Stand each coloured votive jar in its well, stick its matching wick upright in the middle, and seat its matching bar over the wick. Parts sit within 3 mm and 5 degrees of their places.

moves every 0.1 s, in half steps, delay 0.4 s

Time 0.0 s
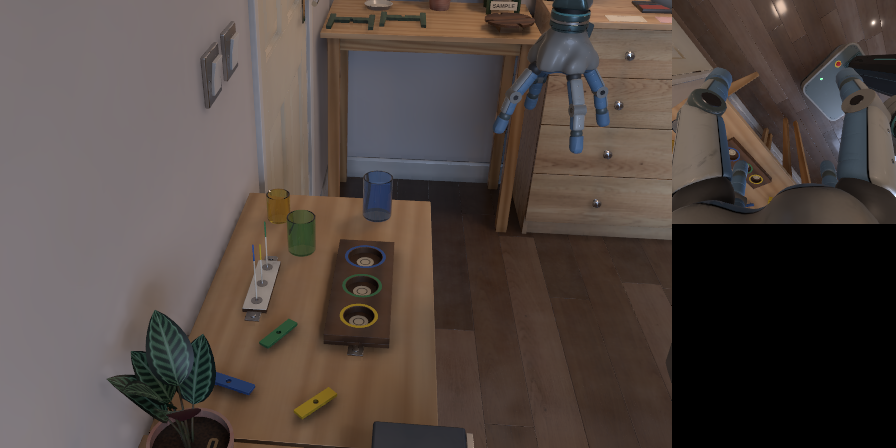C531 R591620534500600500516500401160t500407658i593500658m500593658r407500658e642564485

hold
B505500498
B517500493
B531500486
B544499481
B551499478
B553499478
B548499480
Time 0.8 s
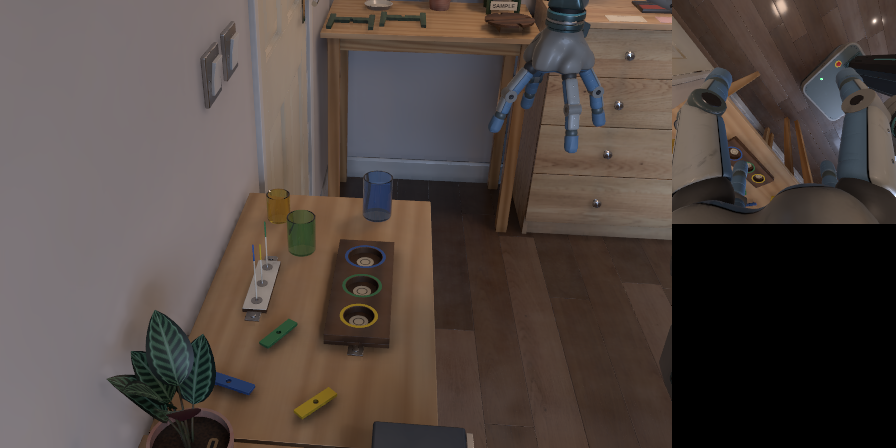C531 R587620534500600500515500401160t500407658i593500658m500593658r407500658e639564485

B539499483
B526500490
B511500497
hold
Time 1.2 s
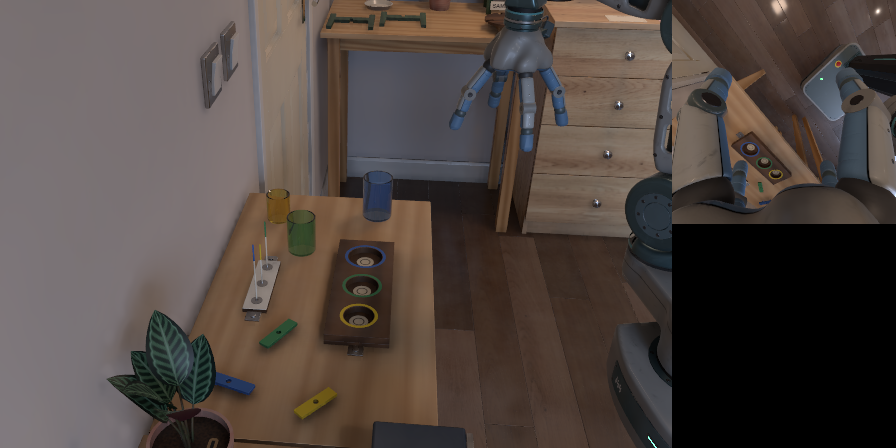C531 R571621536500600500508500400160t500407658i593500658m500593658r407500658e621564484

hold
hold
hold
hold
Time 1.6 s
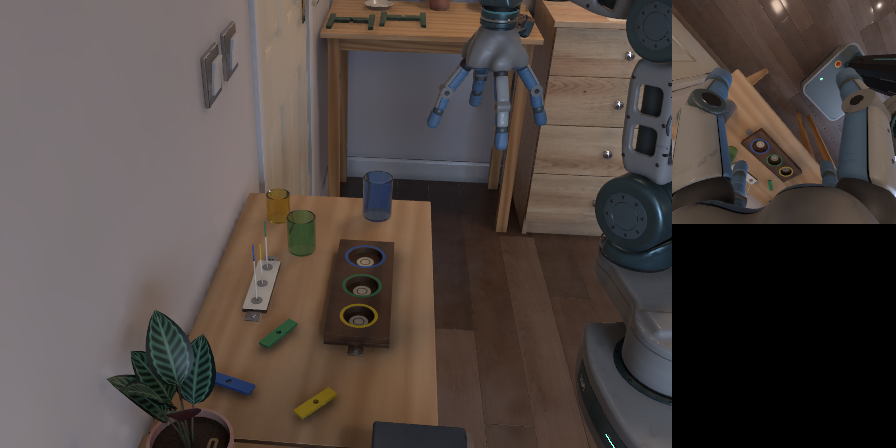C531 R564620538500600500506500400160t500407658i593500658m500593658r407500658e610564484

hold
hold
R484500502502510504500t500512500i488500500m500488500r512500500e483500490
R465500505505524507500e474498489
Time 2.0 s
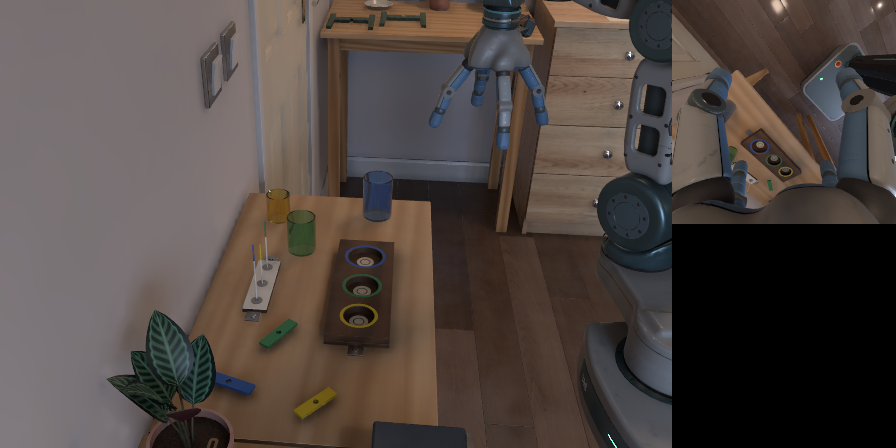C531 R564620538500600500506500400160t500407658i593500658m500593658r407500658e610564484

R441500509505540511500t500511499i489500499m500489499r511500499e473500502
R427498512505554517500t500510499i490500499m500490499r510500499e471502508
R414502516505566522500t500511500i489500500m500489500r511500500e468502507
R405506515503574523500t500512500i488500500m500488500r512500500
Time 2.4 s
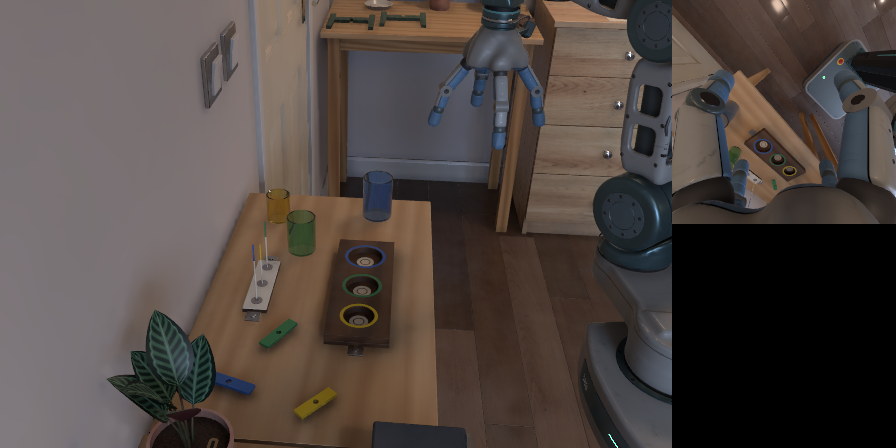C531 R562621538498600501500501400155t500414658i587500658m500587658r413500658e609564483

R409506516499576524500t500513500i488500500m500488500r512500500
R415506515495576526500t500512500i488500500m500488500r512500500
R422508515493578525500t500512500i488500500m500488500r512500500
R425510513490578523500t500512500i488500500m500488500r512500500
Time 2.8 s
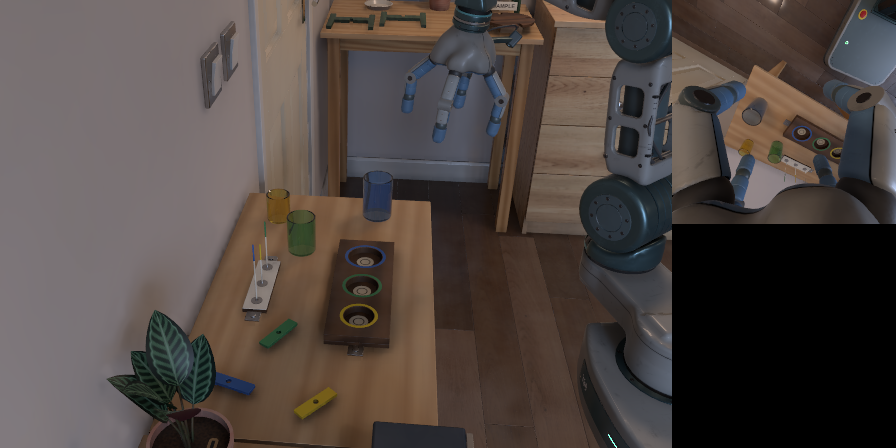C531 R545621541487599507458501409127t500428657i574500658m500574658r426500658e602564484

R429510512488576524500t500512500i488500500m500488500r512500500
R435510511486576525500t500512500i488500500m500488500r512500500
R440512512484576524500t500511500i488500500m500488500r512500500
R442514511484576524500t500505500i489500500m500489500r511500500
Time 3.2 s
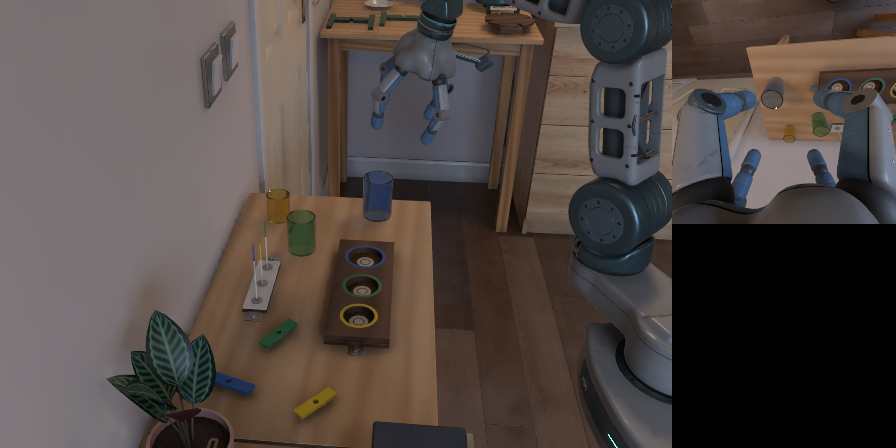C531 R527623544476596514416487447097t500443657i560500658m500560658r440500658e594565485

R445516509481574523500t500504500i495500500m500494500r506500500
R451516507481574523500t500501500m500499500r501500500
R454516508479576524500t500507499i492500498m500492498r508500498
R455516507479576524500t500501500i499500500m500499500r501500500e474506506
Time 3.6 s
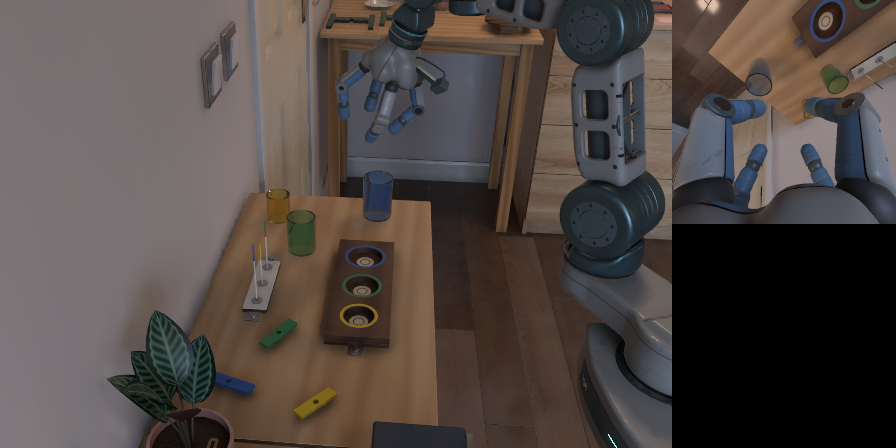C531 R512625547469593519405468503069t500458657i546500658m500546658r454500658e587566486

R457516507479574524500t500505499i492500498m500491498r509500498
R462518507478574524500t500498501i501500501m500501501r499500501
R463518504478574524500
R465520505477574522500i503500501
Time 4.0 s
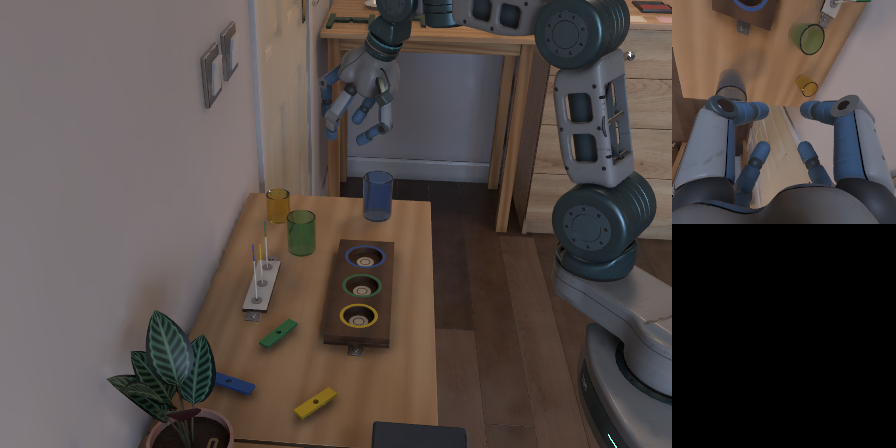C531 R502629549466591524429458557058t500462657i539500657m500539657r461500657e580567487

R468520507477574522500t500499500m500502500r498500500
R468520507478574524500
R467518505478574526500
R467518505478572526500
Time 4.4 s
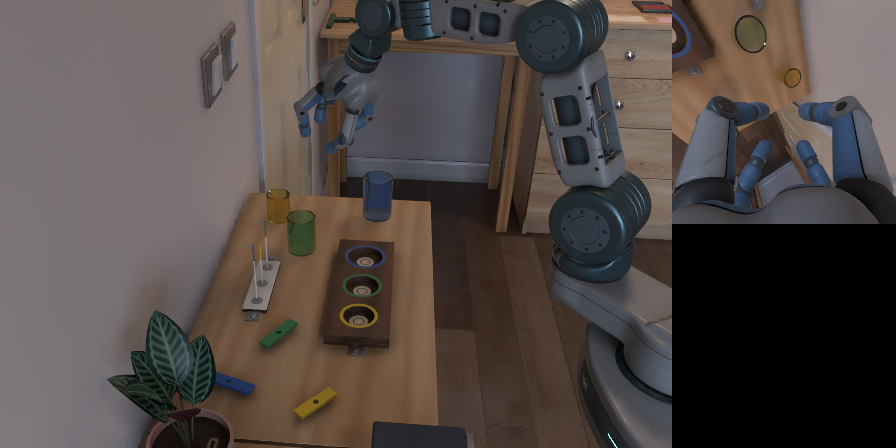C531 R493633551464589528479463591058t500461658i538500657m500538658r462500658e573569487

R467520505478572526500
R467520505478574526500
R467520505478574526500
R467520505479572528500
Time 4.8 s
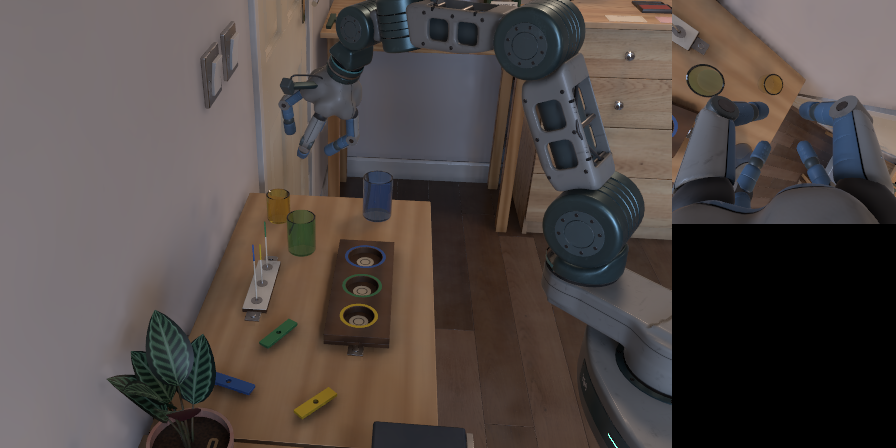C531 R486637552465588532536481591059t500461658i539500658m500539657r461500657e566571487

R467522505478572531500
R468522507480572530500
R469530504481566527500
R474538504484556524500
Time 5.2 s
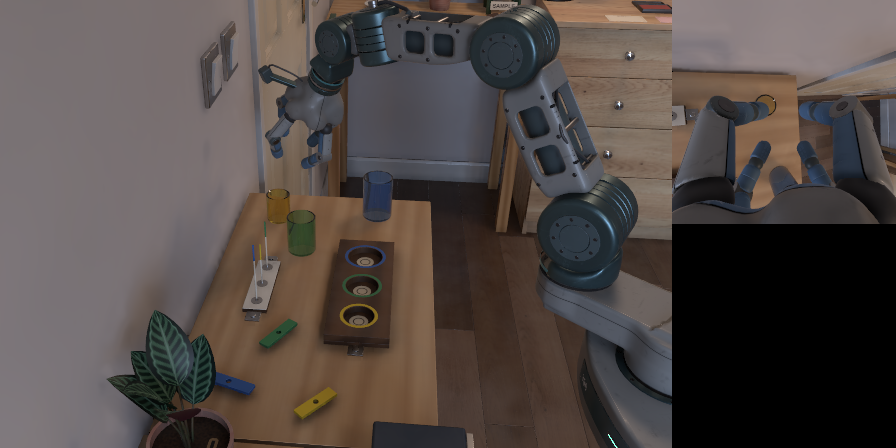C531 R479641553467587536580506559060t500461658i539500658m500539657r461500657e558574487

R484542504490538517500
R492540501495520509500
R497524499499508503500
hold
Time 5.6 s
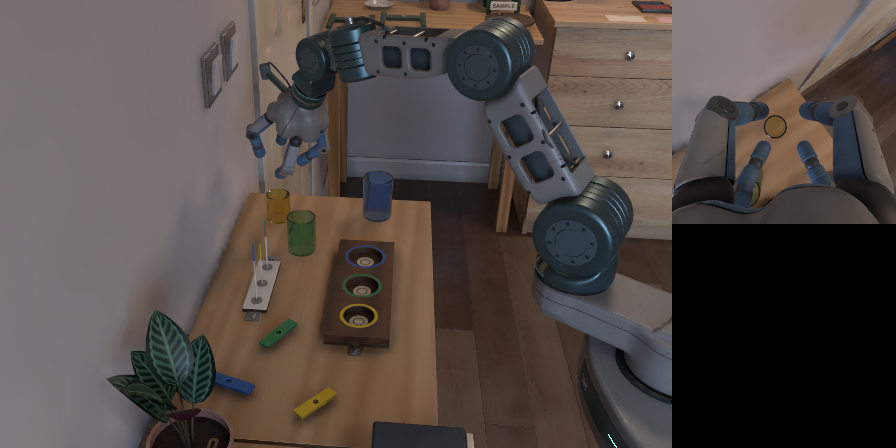C531 R472647554468586539595530510060t500461658i539500658m500539657r461500657e551578487

hold
R500500500500500500500
R500502500
R501512493e506500504
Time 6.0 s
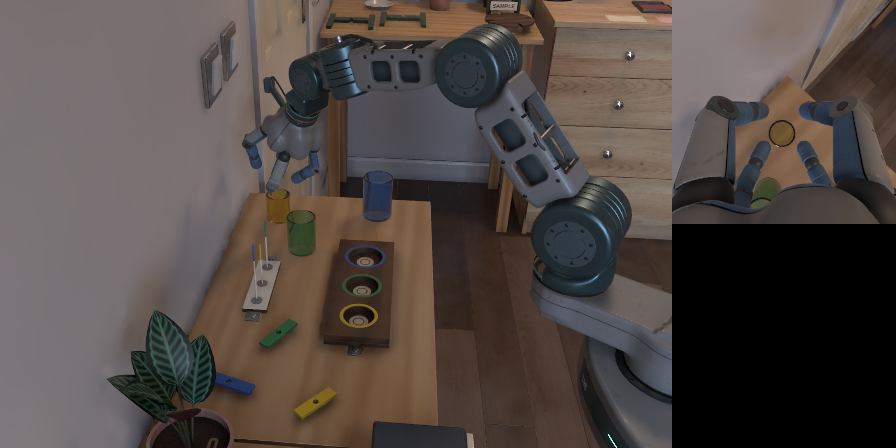C531 R470654555469586541593536495060t500461658i539500658m500539657r461500657e547581487

R502524488
R503542490
R500556494
R498552496
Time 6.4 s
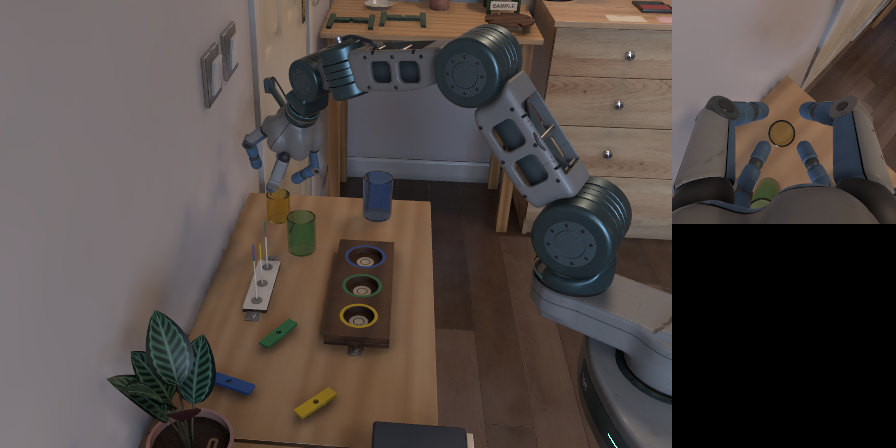C531 R470655555469586541593536495060t500461658i539500658m500539657r461500657e547581487

R500540500
R500528500499500503500
R500522500
R501512502500500500500
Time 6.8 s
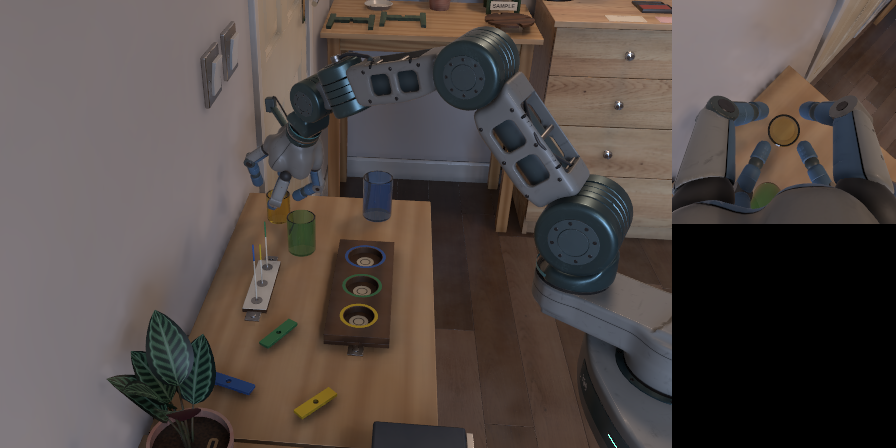C531 R471664553469586541593536495060t500461658i539500658m500539657r461500657e547582488

hold
hold
hold
Rt500506500i495500500m500495500r505500500
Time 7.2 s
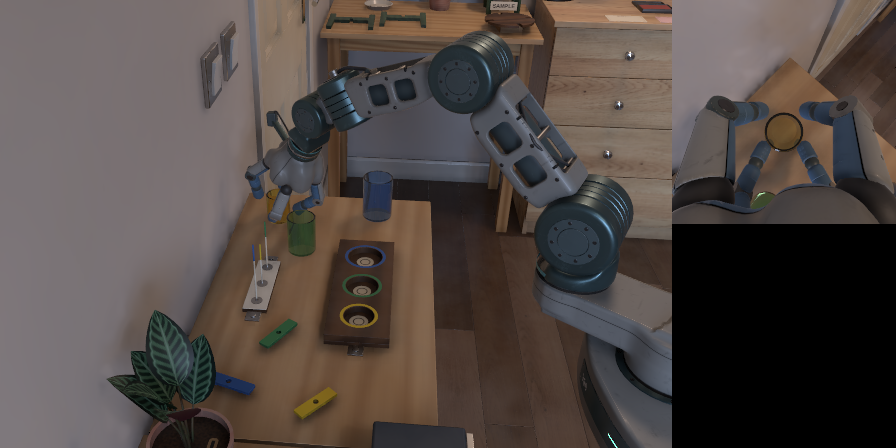C531 R471670553468586540593537495060t500461658i539500658m500539657r461500657e545584490

hold
Rt500506500i495500500m500495500r505500500
Rt500506500i495500500m500495500r505500500
Rt500506500i495500500m500495500r505500500
Rt500500499i495500500m500501500r505500500
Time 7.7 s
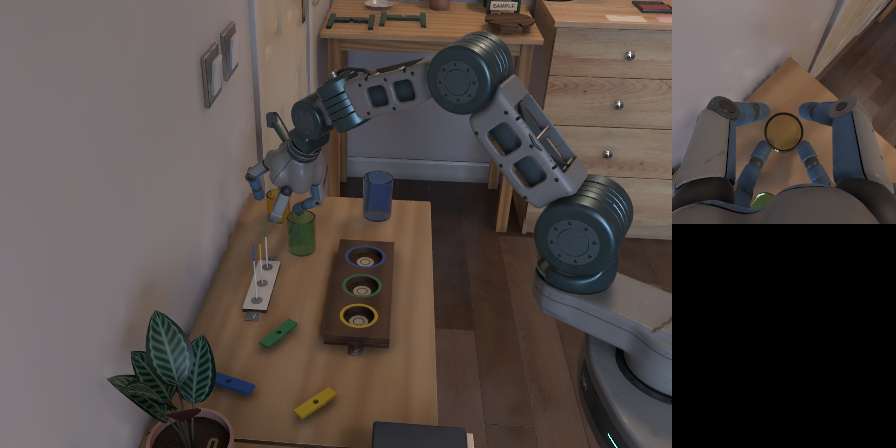C531 R471670553468586541593536495054t500464658i537500658m500537657r463500657e545584490

Rt500504498i496500498m500495498r504500498
Rt500507497i492500497m500490497r508500497
Rt500510497i487500495m500486495r512500495
hold
hold
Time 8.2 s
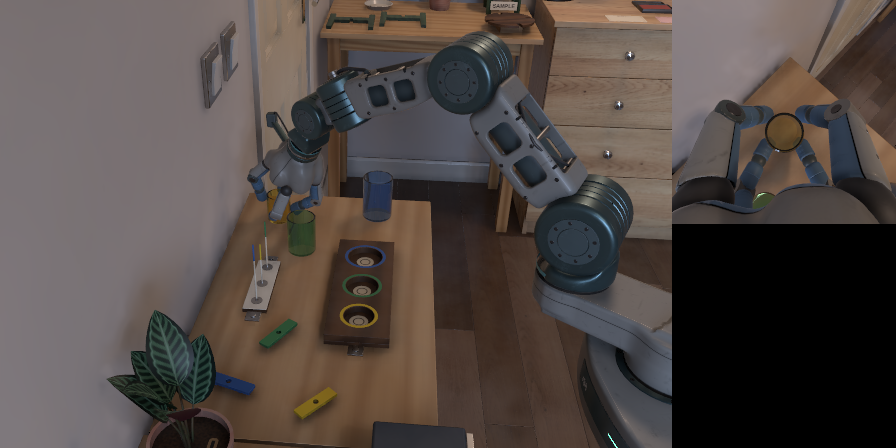C531 R471670553468586541593537495047t500468658i533500658m500535658r467500658e545584490

Rr512500496
hold
hold
R500498500
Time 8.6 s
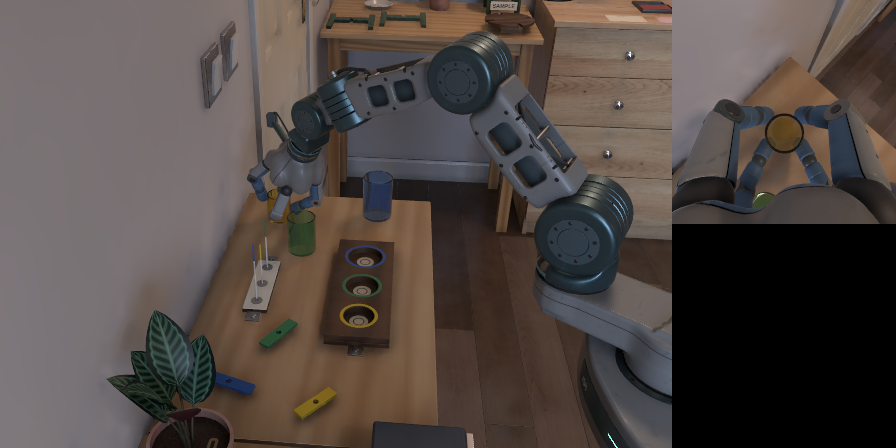C531 R471670553468586540593536495045t500469657i531500657m500533657r468500657e545584490

R500484500
R500464500
R500434500
R501412497
R509400485500496500500
R517404467500490500500
R529432439499480498500
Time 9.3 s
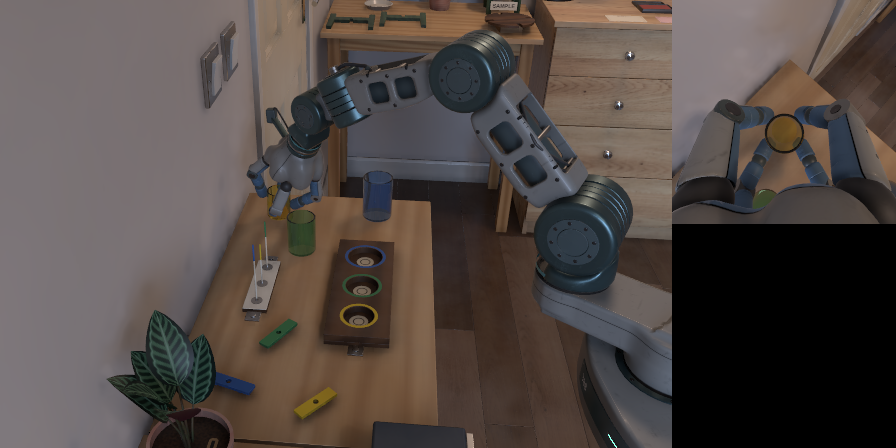C531 R471667553468586540593536495045t500469657i531500657m500533657r468500657e546583489

R540466412499472498500
R548496400499468498500
R550514400497468499500e579468466
R549524398497466499500e575478472
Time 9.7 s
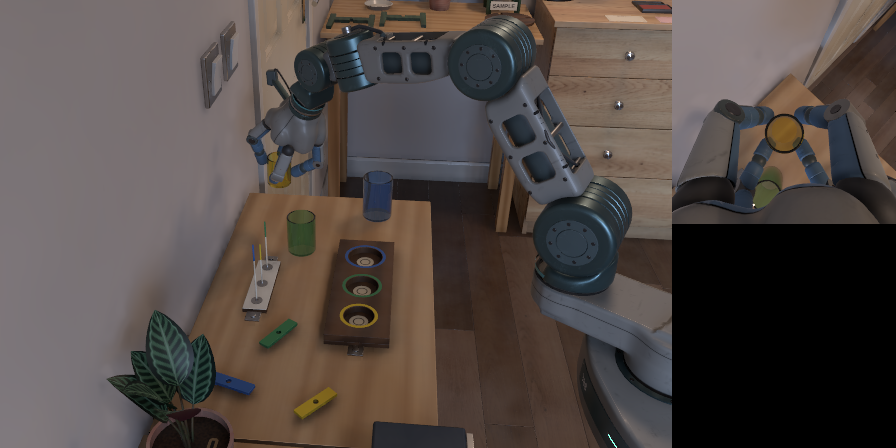C531 R472647550467586539593537499045t500469657i531500657m500533657r468500657e552576484

R549526398497466497500e570482471
R548524396498466496500
R549524398498466496500
R549524398497466499500
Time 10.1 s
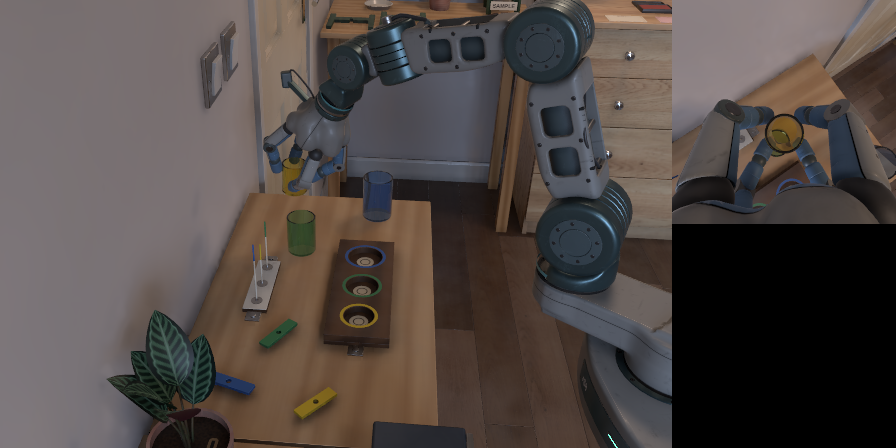C531 R482644530459586531591536519045t500469657i531500657m500533657r468500657e568567475

R548524396497468499500
R549524398498468496500
R547526399498466496500
R542532407497468497500e545508499
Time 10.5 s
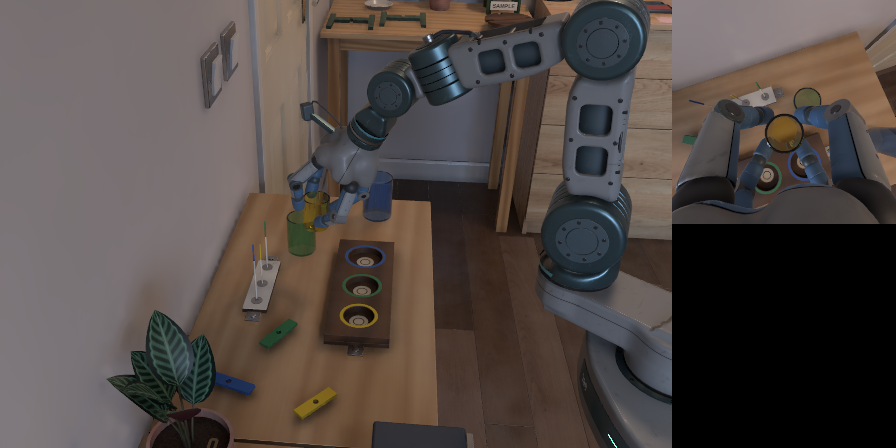C531 R492649507454586520584535541045t500470657i531500657m500533657r468500657e583564468

R537536422497474497500e532504519
R525536449499482498500e513498536
R515532472e495494536
R507520486499496498500e492496523
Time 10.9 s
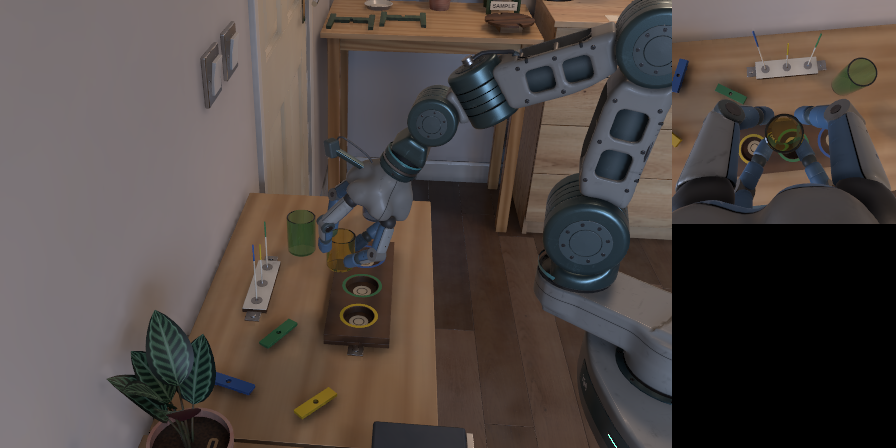C531 R502654485451587508572535560045t500470657i531500657m500533657r468500657e596565463

R502506495
hold
R501500502498500501500
hold
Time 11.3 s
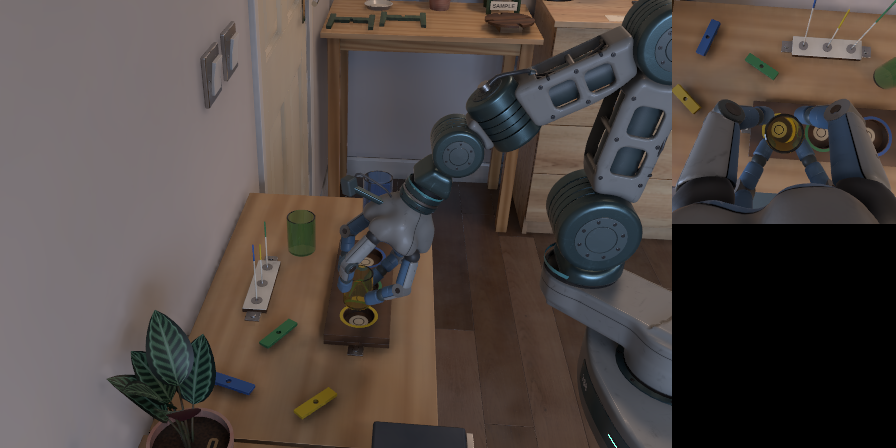C531 R508661473451587502564534569045t500470657i531500657m500533657r468500657e600565468

R500500500
hold
hold
hold
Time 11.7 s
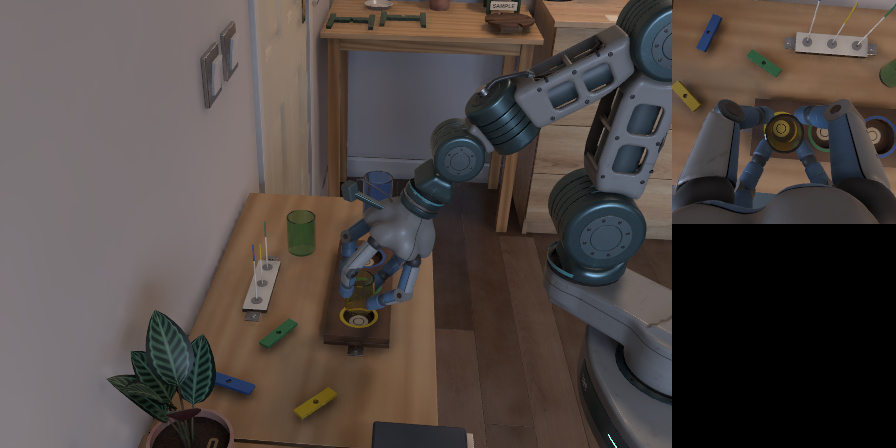C531 R508662473452588501563534570045t500470657i531500657m500533657r468500657e599564470

R498498501
hold
Rt500508497i489501495m499487495r512501495
Ri489501495m499487495r512501495
Ri489501496m499487496r512501496
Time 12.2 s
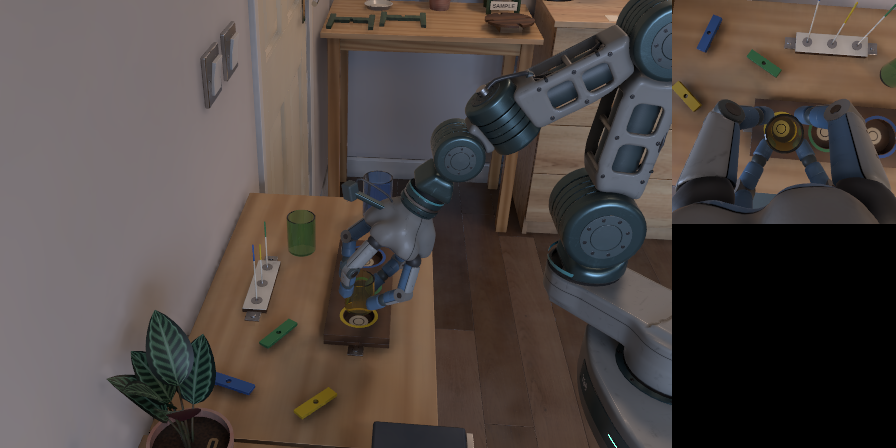C531 R508662473452587500563535570045t500470657i531500657m500533657r468500657e599564470

R500506496i489501496m499487495r512501495
R501514491i489501496m499487495r512501495e490498506
R501518491502500499500i489501496m499487495r512501495e485498511
R500518496i489501496m499487495r512501496e484498509
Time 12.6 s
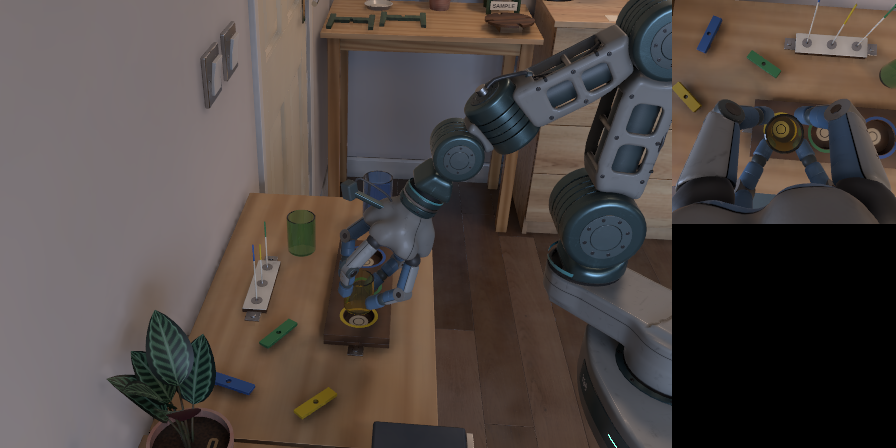C531 R508662473452587500563535570045t500470657i531500657m500533657r468500657e599564470

R499518498i489501496m499487495r512501496e485498506
R500518500i489501496m499487495r512501496
R500512500i489501497m499487496r512501496
Ri489501496m499487495r512501495
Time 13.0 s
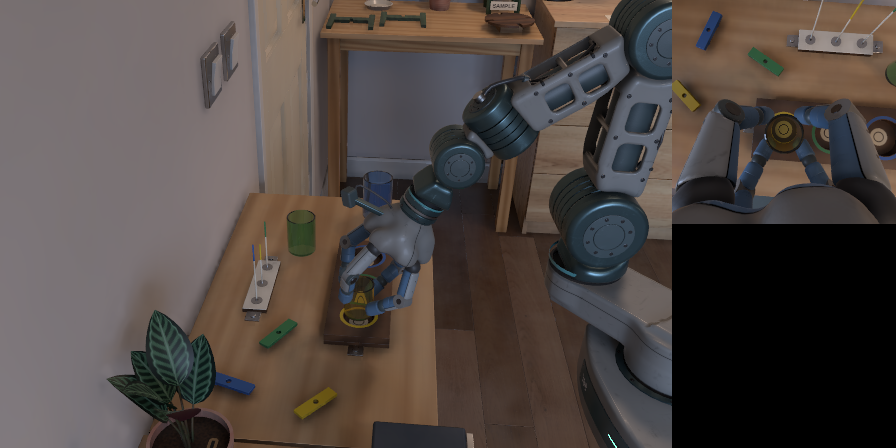C531 R508665471452588501563534570045t500470657i531500657m500533657r468500657e597564471

R500500500i489501496m498487495r512501495
Rt500507498i489501496m498487495r512501496
Ri489501496m498487495r512501496
Rt500504499i494501498m499493498r506501498
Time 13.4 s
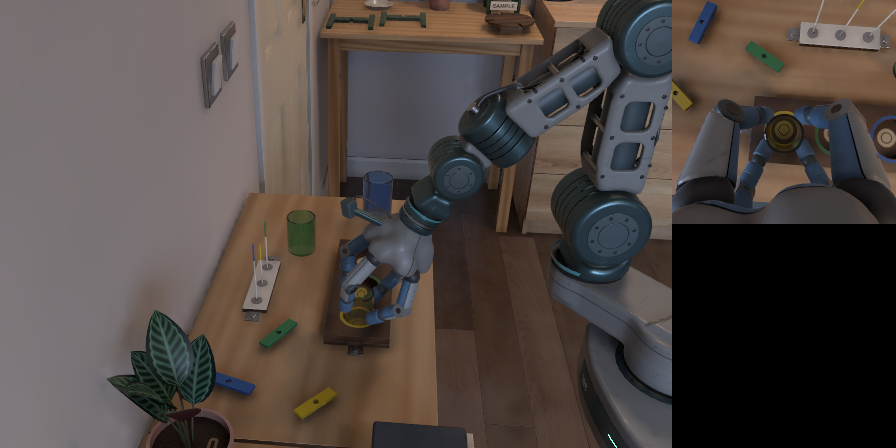C531 R508668471452588501563534570045t500470657i531500657m500533657r468500657e594564471

Rt500501500i501500500m500501500r500500499
Rt500498500i502500500m500502500r498500500
Rt500496500i504500500m500504500r496500500
Rt500493499i505500500m500505500r495500500
Rt500494500
Rm500501500
Rt500499500
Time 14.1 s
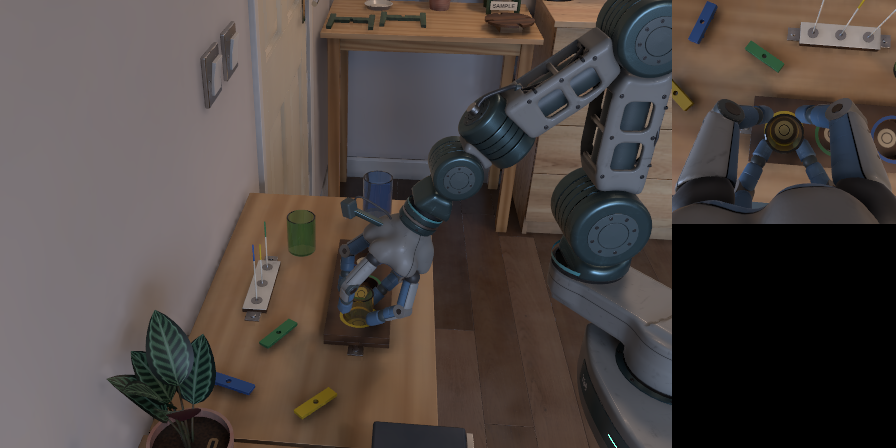C531 R508668471452588501563534570049t500468658i533500657m500535657r466500657e594564471

R500490500i501500500
R500472500e523500510
R500446500e540500518
R499420503500498500500e551502518
R484416509513486499500
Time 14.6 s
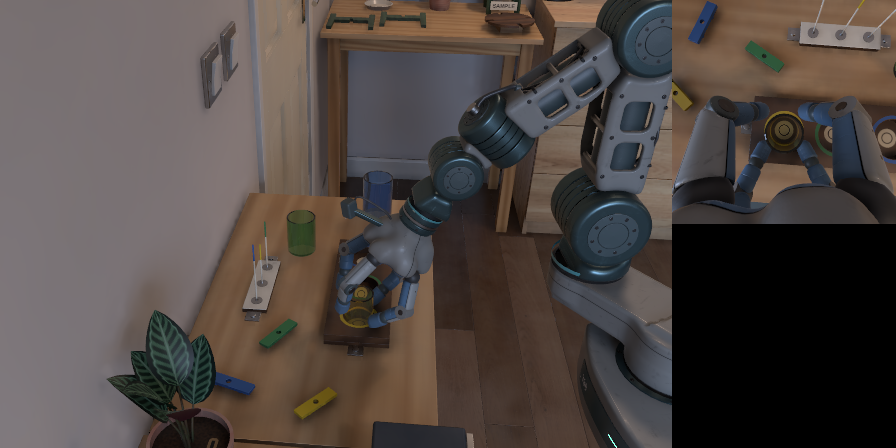C531 R508668471452588501563534570058t500461657i538500657m500539657r462500657e594564471

R461432520531468496500
R441456531544452491500
R433476538549446487500
R432486541548444485500
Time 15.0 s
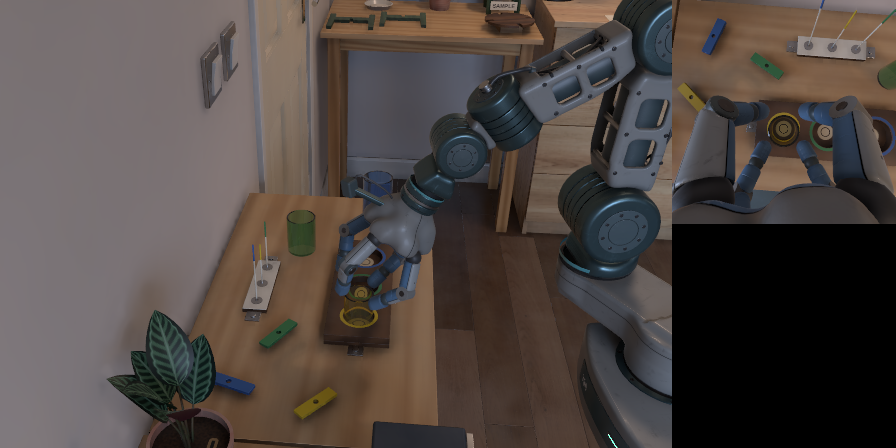C531 R508657471452587501563534570058t500461657i538500657m500538657r461500657e602564474

R433490538547442483500
R433490538547442478500
R434490540547442477500
R432490539541442474500
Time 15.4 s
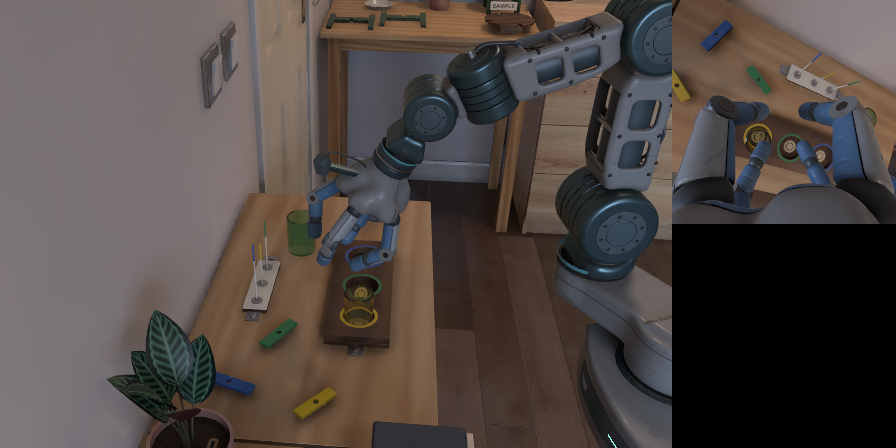C531 R497646478455589511538508592058t500461657i538500657m500538657r461500657e594564473

R432490541539442469500
R437502536535446469500
R446524531530452473500
R462540522520466481500
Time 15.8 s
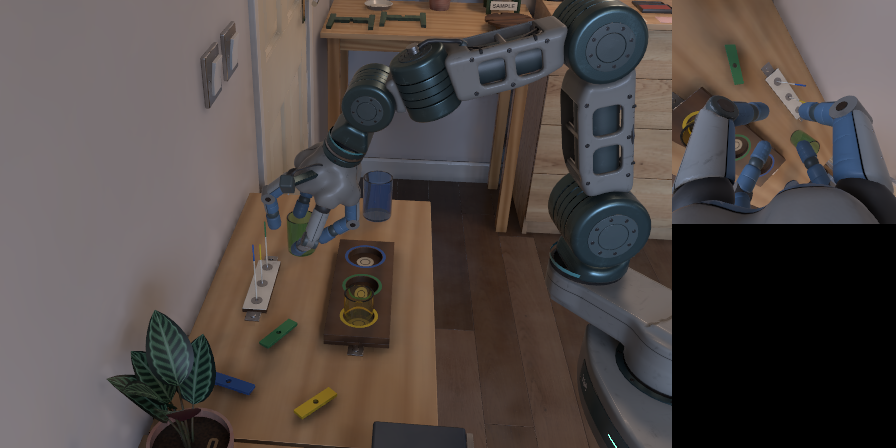C531 R483644487462589523493472596058t500461657i538500657m500538657r461500657e576566469

R481546512510484492500
R496534502
R502514499
hold
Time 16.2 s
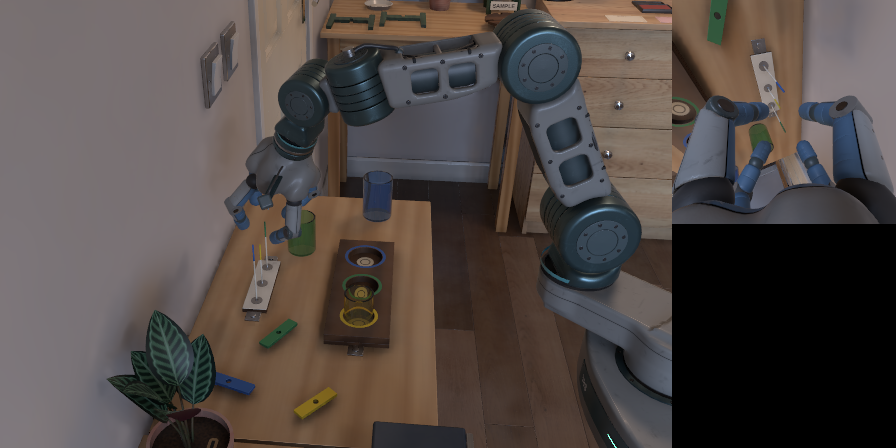C531 R470645495471590532450457575058t500461657i538500657m500538657r461500657e557571466

R500500500500500500500
hold
R500502500t500511500i489500500m500488500r510500500
R500506500
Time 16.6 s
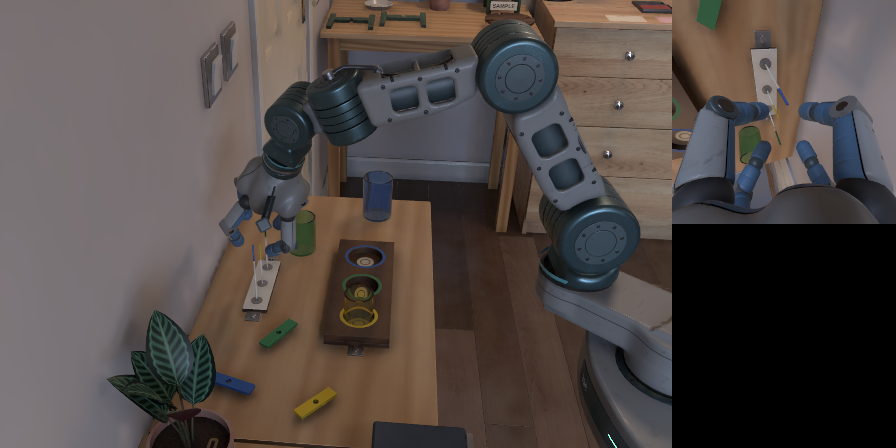C531 R467652496472590534443456570058t500461657i538500657m500538657r461500657e553574466

R500508500t500512500i488500500m500488500r511500501
R500508500t500511500i488500500m500488500r511500500
R500510500t500505500i495500500m500495500r510500500
R502510499t500505500i495500500m500495500r505500500
R499508498t500501500i499500500m500499500
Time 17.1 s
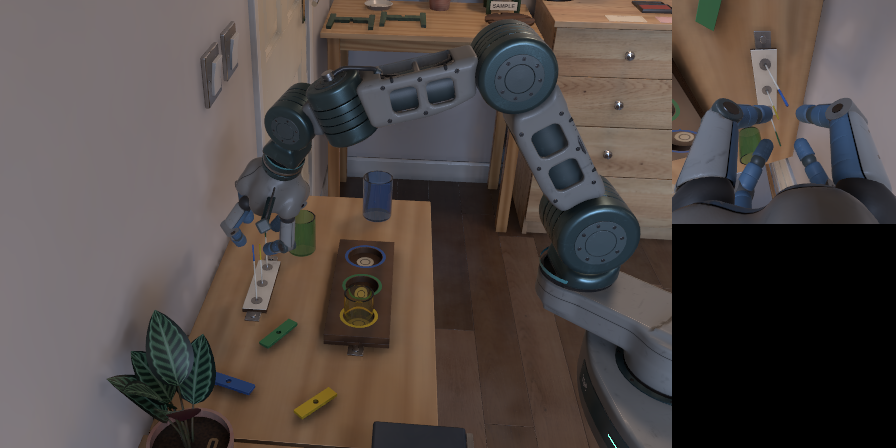C531 R467653496472590534443456570042t500469657i531500657m500531658r468500657e553574466

R499508498t500506498i491500497m500491497r507500497
R499508498t500501500i498500500m500498500r502500500
R502508499t500505498i492500497m500492497r508500497
R502506499t500498501i502500501m500502501r498500501
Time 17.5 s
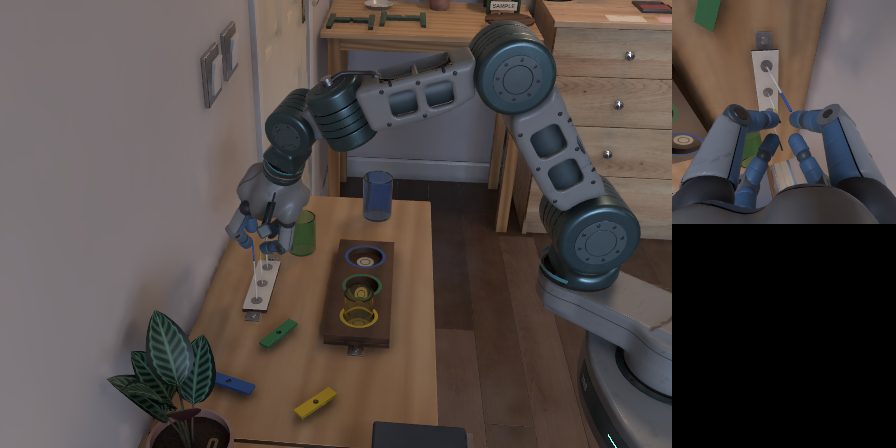C531 R468655496472590534443456570024t500478657i522500657m500522658r479500657e552574466

R500506500t500499501i502500501r498500501
R498506501r497500502
R500506500
R500506500
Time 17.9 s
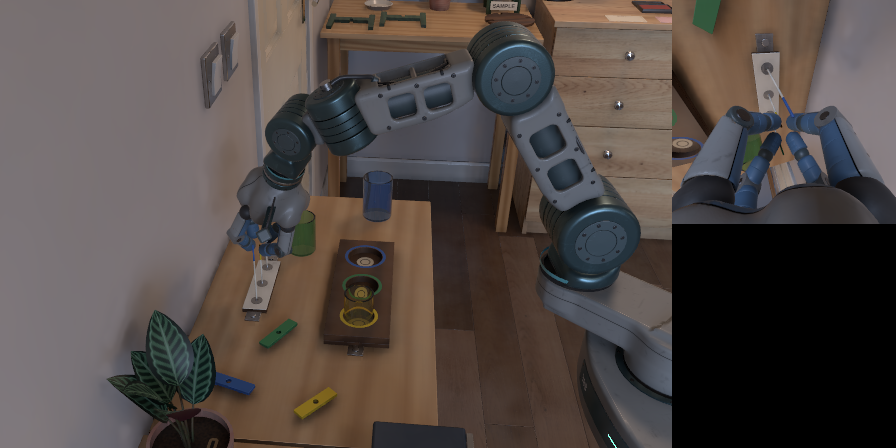C531 R468657496472590534443456570015t500482657i517500656m500516656r483500656e552574466

R500506500
hold
hold
hold
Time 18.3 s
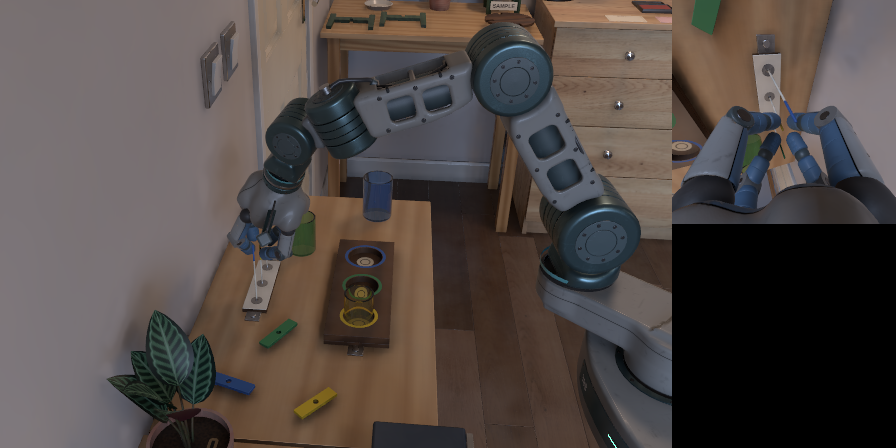C531 R467658496472590534443456570018t500481657i519500657m500518657r481500657e551575466

hold
hold
R502500499
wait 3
Ri493500500r507500500
hold
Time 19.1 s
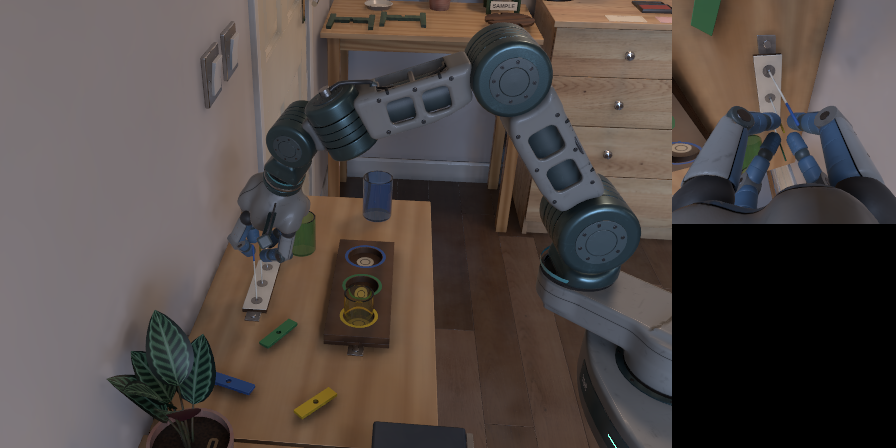C531 R468659496472590534443456570018t500481658i519500657m500518657r481500658e551575466

Ri493500500r508500499
Ri493500499r507500498
hold
hold
Ri496500498r504500499
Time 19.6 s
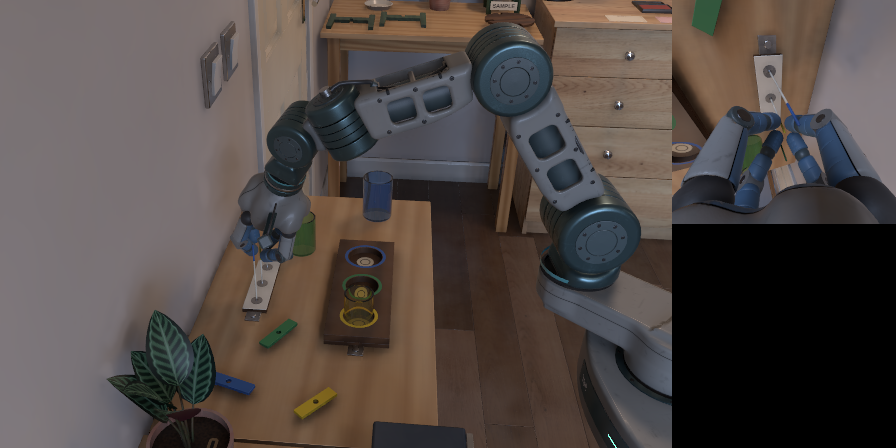C531 R468659496472590534443456570018t500481658i513500657m500518657r486500658e551575466

Ri494500497r506500498
Ri492500496r508500497
Ri491500495r509500496
Ri490500494r510500495
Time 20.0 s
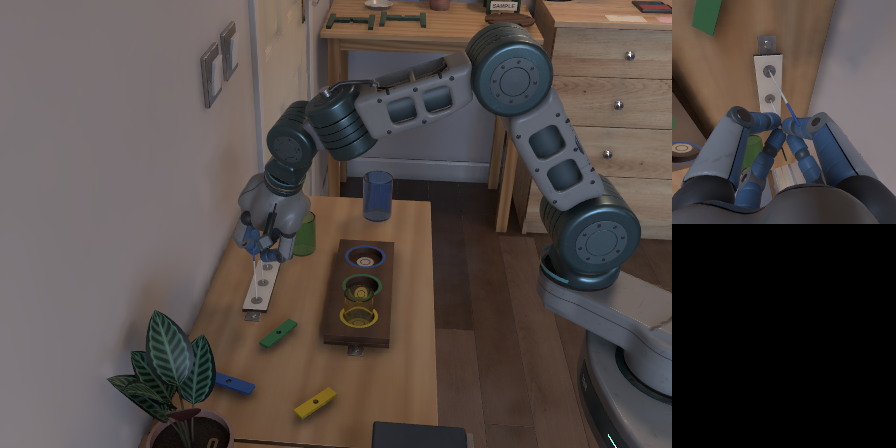C531 R468659496472590534443456570018t500481658i510500657m500518657r490500657e551575466

Ri488500493r511500494
R501498502
R501486502
R504468498500498500500
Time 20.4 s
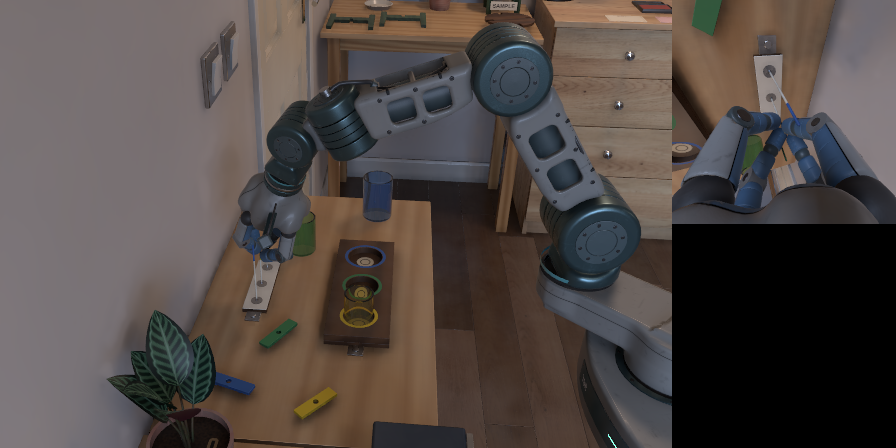C531 R468659496472590534443456570018t500481658i509500657m500518657r492500657e551575466

R517448489500490500500
R537438479500478500500
R568448461500458500500
R593462447500442500500
